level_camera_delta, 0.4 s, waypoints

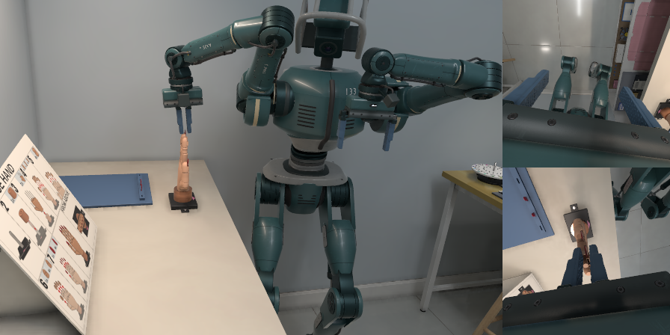R -171 351 1248, 10 99 2, 96 -10 25, 12. L 310 306 1061, 0 100 0, -100 0 -6, 110. Base. Camera 586, 3 34 94, 100 -7 0

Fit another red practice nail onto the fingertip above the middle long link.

R483479508501500500504 L500500500 B500500500
